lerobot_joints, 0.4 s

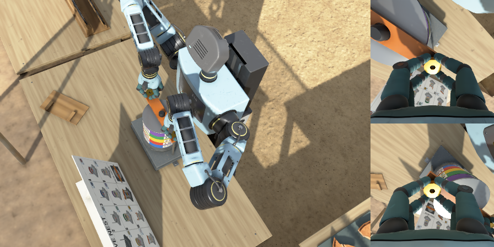R joints 152 43 -108 136 -40 80 132, 247 -104 251, 0 1 -100, -63 78 0, 6, tips 19 -10 130, 19 12 130, -19 10 130, -19 -11 130. L joints 106 40 -66 136 -56 103 -132, 244 103 251, 0 0 -100, -58 81 0, 4, tips 20 10 129, 19 -10 130, -19 -10 130, -19 11 130. Torso joints 624. Base. Camera 574 594 1458, -28 -37 -88, -87 48 8
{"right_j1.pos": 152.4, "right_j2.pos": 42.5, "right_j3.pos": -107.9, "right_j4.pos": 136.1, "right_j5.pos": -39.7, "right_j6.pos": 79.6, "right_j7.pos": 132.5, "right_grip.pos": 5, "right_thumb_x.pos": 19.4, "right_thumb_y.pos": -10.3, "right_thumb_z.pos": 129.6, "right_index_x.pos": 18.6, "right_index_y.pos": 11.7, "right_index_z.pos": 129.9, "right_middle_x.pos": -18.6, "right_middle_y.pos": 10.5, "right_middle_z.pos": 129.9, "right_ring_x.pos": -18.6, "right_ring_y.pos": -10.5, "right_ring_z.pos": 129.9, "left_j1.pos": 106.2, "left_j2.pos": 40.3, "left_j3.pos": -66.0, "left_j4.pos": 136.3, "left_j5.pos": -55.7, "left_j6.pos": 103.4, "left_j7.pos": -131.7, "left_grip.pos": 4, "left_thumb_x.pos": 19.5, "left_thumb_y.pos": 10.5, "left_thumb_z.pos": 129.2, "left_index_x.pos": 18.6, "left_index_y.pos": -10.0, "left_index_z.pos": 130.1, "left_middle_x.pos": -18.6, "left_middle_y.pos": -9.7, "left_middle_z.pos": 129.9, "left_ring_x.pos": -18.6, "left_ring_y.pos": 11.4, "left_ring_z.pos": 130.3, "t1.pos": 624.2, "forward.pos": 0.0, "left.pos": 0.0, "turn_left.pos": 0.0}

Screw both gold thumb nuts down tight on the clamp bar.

{"right_j1.pos": 159.8, "right_j2.pos": 40.4, "right_j3.pos": -114.1, "right_j4.pos": 136.1, "right_j5.pos": -35.8, "right_j6.pos": 76.6, "right_j7.pos": 166.2, "right_grip.pos": 15, "right_thumb_x.pos": 19.6, "right_thumb_y.pos": -17.2, "right_thumb_z.pos": 129.9, "right_index_x.pos": 18.6, "right_index_y.pos": 18.8, "right_index_z.pos": 130.5, "right_middle_x.pos": -18.6, "right_middle_y.pos": 17.9, "right_middle_z.pos": 130.2, "right_ring_x.pos": -18.6, "right_ring_y.pos": -18.0, "right_ring_z.pos": 130.3, "left_j1.pos": 102.0, "left_j2.pos": 38.8, "left_j3.pos": -62.0, "left_j4.pos": 136.2, "left_j5.pos": -56.7, "left_j6.pos": 106.3, "left_j7.pos": -167.3, "left_grip.pos": 24, "left_thumb_x.pos": 18.4, "left_thumb_y.pos": 22.3, "left_thumb_z.pos": 131.3, "left_index_x.pos": 18.6, "left_index_y.pos": -22.5, "left_index_z.pos": 131.3, "left_middle_x.pos": -18.6, "left_middle_y.pos": -22.4, "left_middle_z.pos": 131.1, "left_ring_x.pos": -18.6, "left_ring_y.pos": 22.3, "left_ring_z.pos": 131.5, "t1.pos": 623.8, "forward.pos": -0.2, "left.pos": 0.1, "turn_left.pos": 0.0}
